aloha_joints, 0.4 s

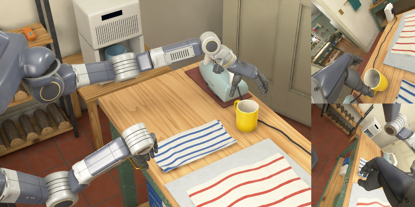R joints -53 53 27 77 17 -112 -81, 407 169 141, 16 10 -98, -48 87 1, 15, tips 15 32 125, 21 62 125, 4 62 125, -12 62 121, -28 65 109. L joints 51 78 -51 34 63 -59 -19, 663 561 157, 11 2 -99, -98 -14 -11, 96, tips 15 10 124, 21 -104 125, 4 -104 125, -13 -105 122, -28 -102 103. Torso joints 600. Camera 813 -798 1192, -27 74 -62, 95 29 -7
[0.890, 1.358, -0.885, 0.599, 1.104, -1.022, -0.336, 1.00, 0.015, 0.010, 0.124, 0.021, -0.104, 0.125, 0.004, -0.104, 0.125, -0.013, -0.105, 0.122, -0.028, -0.102, 0.103, -0.920, 0.917, 0.468, 1.340, 0.295, -1.953, -1.417, 0.15, 0.015, 0.032, 0.125, 0.021, 0.062, 0.125, 0.004, 0.062, 0.125, -0.012, 0.062, 0.121, -0.028, 0.065, 0.109, 0.600]

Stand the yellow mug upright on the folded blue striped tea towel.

[0.885, 1.333, -0.883, 0.590, 1.098, -0.996, -0.349, 1.00, 0.015, 0.010, 0.124, 0.021, -0.104, 0.125, 0.004, -0.103, 0.126, -0.012, -0.105, 0.122, -0.028, -0.102, 0.103, -0.918, 0.918, 0.467, 1.336, 0.295, -1.954, -1.417, 0.15, 0.015, 0.032, 0.125, 0.021, 0.062, 0.125, 0.004, 0.062, 0.125, -0.012, 0.062, 0.121, -0.028, 0.065, 0.109, 0.600]
